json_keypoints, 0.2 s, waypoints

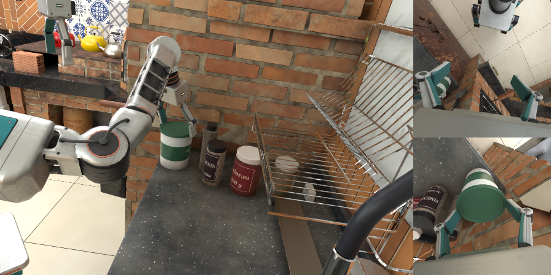R 696 -299 139, 35 9 -93, -24 97 0, 115. L 411 -72 317, 0 0 -100, 0 100 0, 144. Camera 162 -988 534, 63 64 -44, 75 -65 13
{"right": {"points": [653.8, -309.6, 251.2, 712.0, -364.8, 139.3, 679.4, -233.6, 139.2]}, "left": {"points": [410.9, -71.4, 436.7, 410.8, 10.4, 316.5, 411.2, -153.6, 316.8]}}

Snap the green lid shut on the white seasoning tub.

{"right": {"points": [655.7, -309.2, 248.8, 710.3, -355.9, 135.8, 681.5, -240.6, 136.7]}, "left": {"points": [412.8, -72.3, 436.7, 412.6, 9.6, 316.6, 413.0, -154.4, 316.8]}}
